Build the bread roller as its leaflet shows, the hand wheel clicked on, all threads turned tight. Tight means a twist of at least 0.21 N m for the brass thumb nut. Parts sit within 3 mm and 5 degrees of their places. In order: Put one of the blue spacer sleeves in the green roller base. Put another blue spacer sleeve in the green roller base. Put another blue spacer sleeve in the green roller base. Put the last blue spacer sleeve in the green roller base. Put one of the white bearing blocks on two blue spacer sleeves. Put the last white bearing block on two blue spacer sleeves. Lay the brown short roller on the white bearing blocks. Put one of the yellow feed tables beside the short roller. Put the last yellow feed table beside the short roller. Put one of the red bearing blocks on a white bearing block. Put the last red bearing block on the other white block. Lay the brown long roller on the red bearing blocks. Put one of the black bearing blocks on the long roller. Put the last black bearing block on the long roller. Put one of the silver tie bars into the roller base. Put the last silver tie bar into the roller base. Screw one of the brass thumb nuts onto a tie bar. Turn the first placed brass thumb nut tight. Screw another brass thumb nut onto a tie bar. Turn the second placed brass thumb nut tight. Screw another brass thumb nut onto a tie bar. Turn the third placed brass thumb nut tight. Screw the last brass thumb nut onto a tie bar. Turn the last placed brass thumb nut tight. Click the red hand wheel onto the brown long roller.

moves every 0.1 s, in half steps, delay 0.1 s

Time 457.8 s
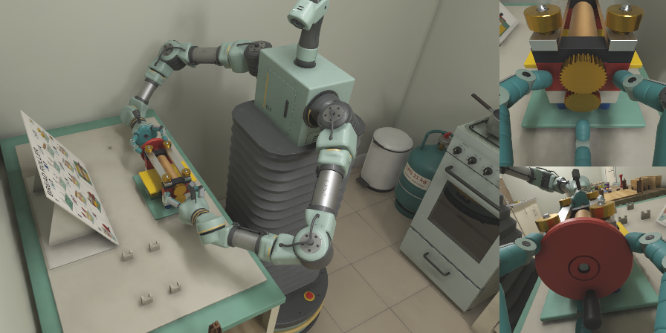C539 R439733545549500413437569464089t500449646i546528646m455527646e446685633 L467739494453531583568453556070t500543646i537478645m462478646e560705422

R519500472 L488494528i502500502
R519500472
R520500470 L487496529t500502502
L487496529t500503502
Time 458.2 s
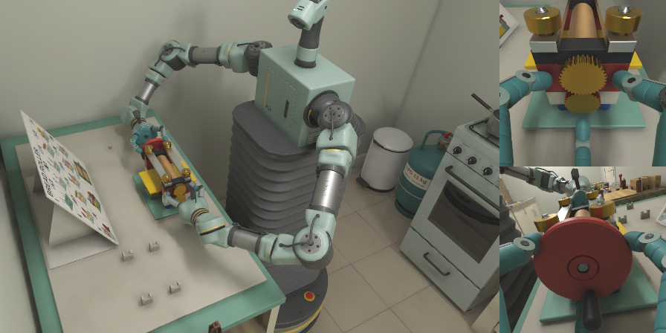C539 R439733544549500413437569464089t500447646i546526646m455526646e446685633 L467739495453530583569453556070t500542646i536477645m462478646e560705422

Li504501503
R522498471500498500500 Lt500504502
L486496531i505502503
Lt500504502i506502503
Lt500504502
Lt500504502
Lt500504502i507501502
Li508501502
Lt500505502
L488496532i509501502
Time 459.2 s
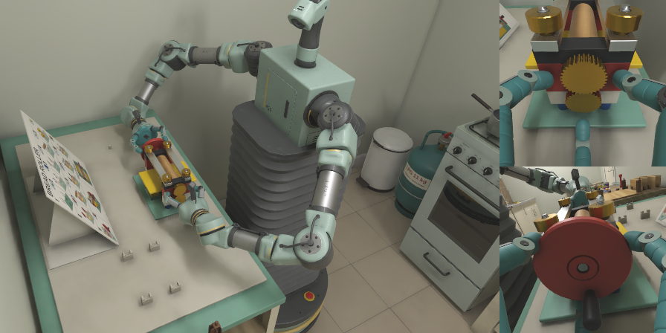C539 R439733544549500413437569464089t500447646i546526646m455526646e446685633 L467739494453530583569453555070t500543647i536478646m462478646e560706422

R515498479 L492496525
R510498489 L497496514
R505498498 L502494505i510501502
R502498505 L507494495
R501498507 L515494481i510500501
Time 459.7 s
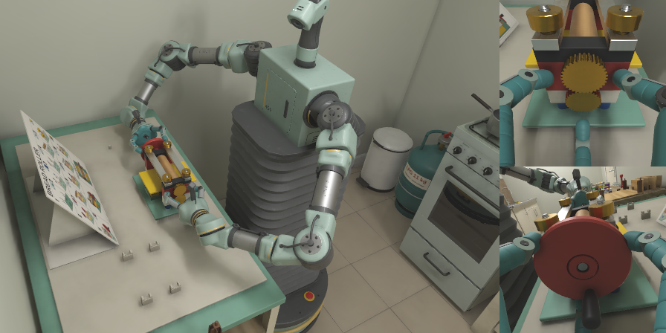C539 R439733545550500413437569464089t500447646i546526646m455526646e446685633 L468739493453530583568452556075t500547648i542479648m462478646e560705422

L521496468t500501499
L524498463t500497498i498499499
L522498466i493499498
L515498479
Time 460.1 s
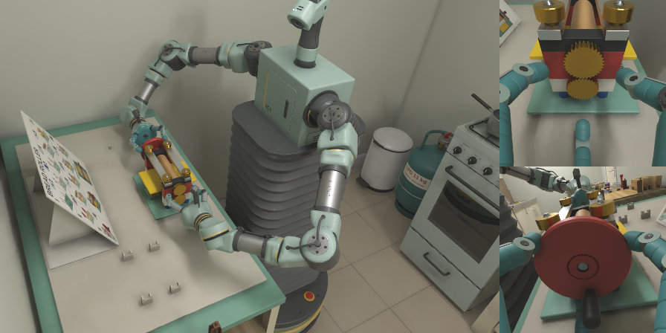C539 R438733545550500413437569464089t500447646i546526646m455526646e446685633 L471739488453531583568452556075t500545647i542478647m462478646e565704420

Lt500499500
Li498500500
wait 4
L501498503
hold
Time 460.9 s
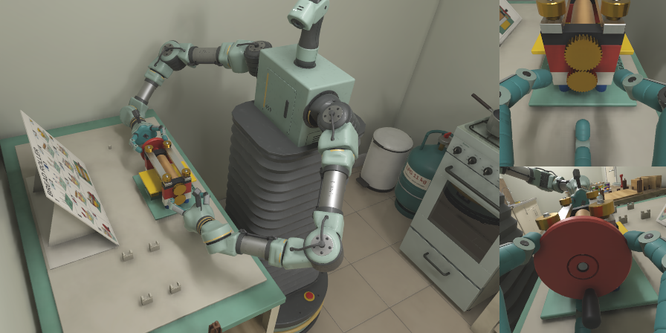C539 R438733545550500413437569464089t500447646i546526646m455526646e446685633 L472739487453531583568452556072t500544647i538478647m462478646e566704420

hold
hold
R500498504
R498498508
hold
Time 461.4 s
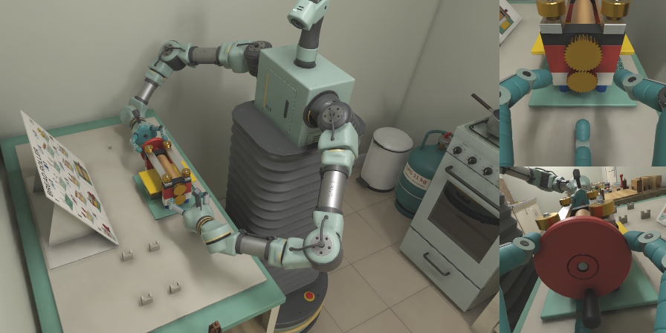C539 R438733546550500413437569464089t500447646i546526646m455526646e446685633 L472739487453531583568452556072t500544647i538478647m462478646e566704420

R501498507
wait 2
R504498497
R508498493
hold
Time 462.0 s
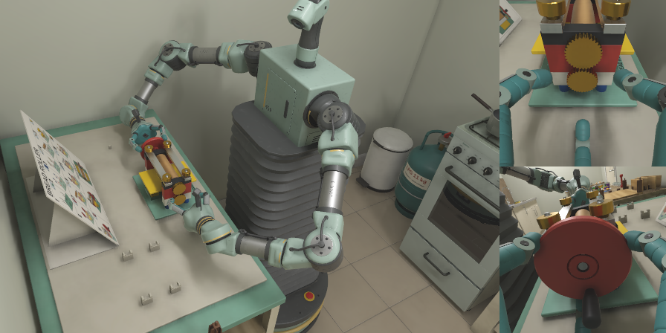C539 R438733546550500413437569464089t500447646i546526646m455526646e446685633 L472739487453531583568452556072t500544647i538478647m462478646e566704420

hold
hold
R505498494
hold
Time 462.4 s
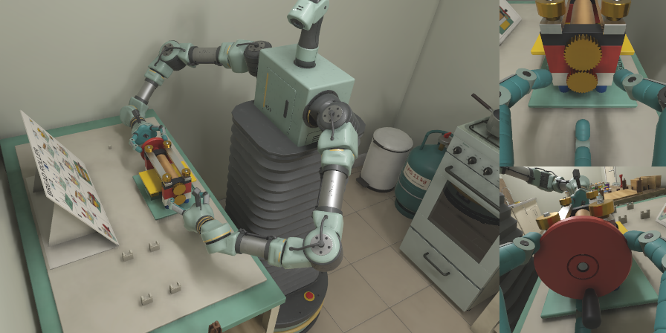C539 R438733545550500413437569464089t500447646i546526646m455526646e446685633 L472739487453531583568452556072t500544647i538478647m462478646e565704420

hold
hold
R504498500
R504498502
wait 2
Rt500534492i456476484m542475484 L511488483
Rt500512499i484491498m516491498 L519476467
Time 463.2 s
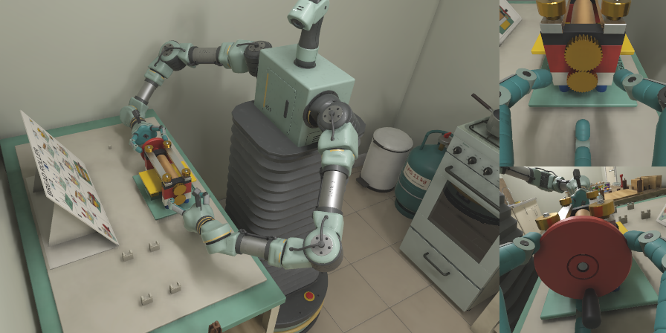C539 R439733545550500413437569464089t500447646i546526646m455526646e446685633 L472739487453531583568452556072t500544647i538478647m462478646e566703419

Rt500499500i500500501m499500500 L523450460
R502498501t500498500i501501500m498501500 L523428465
Rt500497500i501501500m497501500 L519412472
R501498503t500497500i502502500m497501500 L516410477e514446478
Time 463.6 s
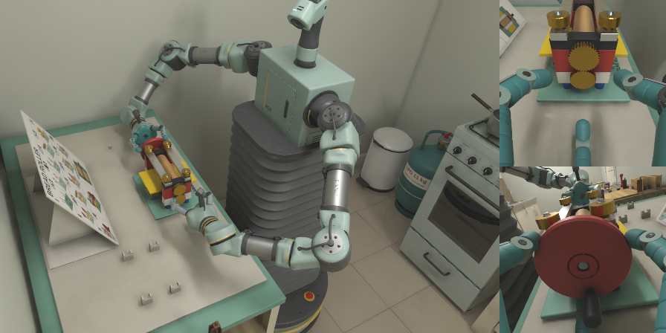C539 R439733545550500413437569464095t500444646i549527646m453528646e446685633 L475730480453531583568452556072t500544647i538478647m462478646e571697416

R494498517t500489500i509506500m490505500 L513422484
R483496532t500486501i514509500m487507501 L507440490
R472490553t500490501i509506500m490506500 L505466496
R468480562i503503500
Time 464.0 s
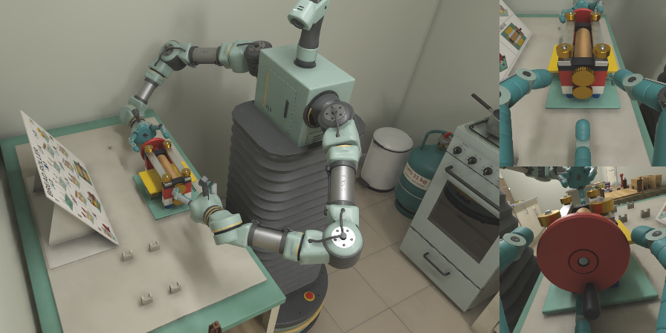C539 R436733550550500413437569464123t500430647i561535647m441534647e446685634 L477716477453531583568452556072t500544647i538478647m462478646e573690413

R471456557
R478432543
R484418530
R490418524
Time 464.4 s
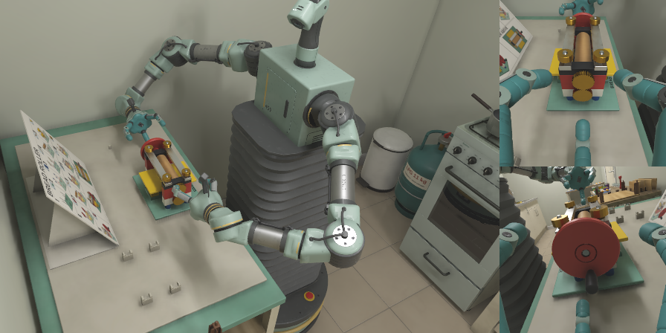C539 R431726558550500413437569464124t500430647i561535647m440535646e448679640 L477716477453531583568452556072t500544647i538478647m462478646e573690413

R493432519
R495448513
R499470506
R501484503
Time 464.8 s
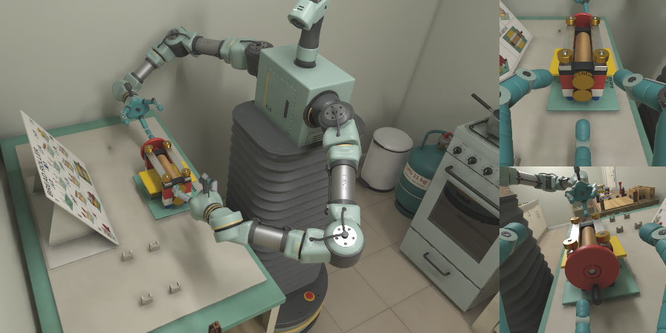C539 R429714562550501413437569464124t500430647i561535647m440535646e450674644 L477716477453531583568452556072t500544647i538478647m462478646e573690413

hold
hold
hold
hold
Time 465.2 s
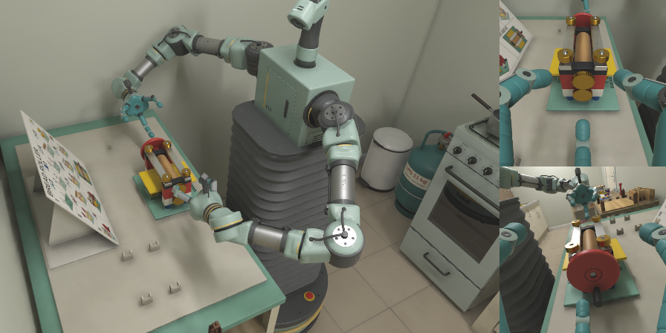C539 R429713562550500413437569464124t500430647i561535647m440535646e450674644 L477716477453531583568452556072t500544647i538478647m462478646e573690413

hold
hold
hold
hold
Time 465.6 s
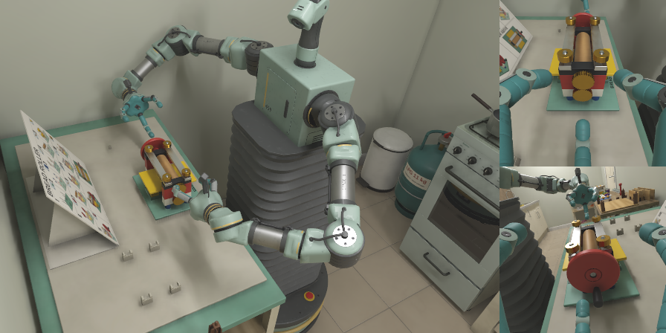C539 R429714562550500413437569464124t500430647i561535647m440535646e450674644 L477716477453531583568452556072t500544647i538478647m462478646e573690413

hold
hold
hold
hold
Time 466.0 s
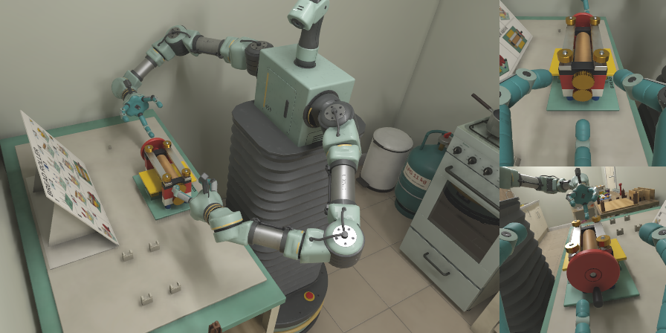C539 R429714562550500413437569464124t500430647i561535647m440535646e450674644 L477716477453531583568452556072t500544647i538478647m462478646e573690413

done
